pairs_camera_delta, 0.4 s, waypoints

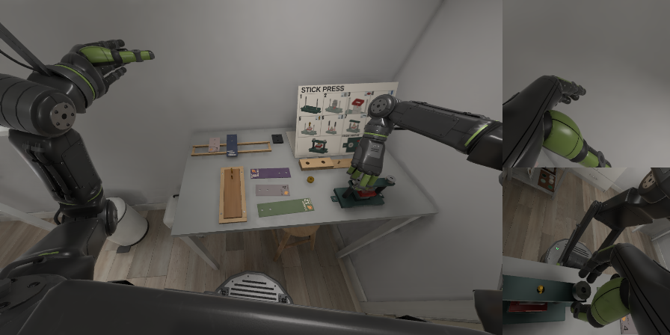R 352 41 549, 1 63 78, -33 73 -59, 36, tips 15 22 125, 24 72 126, 7 72 125, -10 40 66, -21 39 60. L -252 -249 357, 61 -58 54, 79 45 -42, 96, tips 15 12 123, 21 -106 124, 4 -106 125, -13 -107 122, -28 -104 102. Base. Camera 577, 0 -63 -78

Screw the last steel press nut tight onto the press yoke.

R: position x=+1 y=+0 z=+1 rotation rx=+0.0 ry=+0.3 rz=+0.0 grip=-11 thumb thumb_x=+0 thumb_y=+6 thumb_z=+0 index index_x=+0 index_y=-6 index_z=+0 middle middle_x=+0 middle_y=-5 middle_z=+0 ring ring_x=+0 ring_y=-1 ring_z=-2 little little_x=+0 little_y=+0 little_z=-1 | L: position x=+0 y=+0 z=+0 | base forward=+0 left=+0 turn_left=+0.0
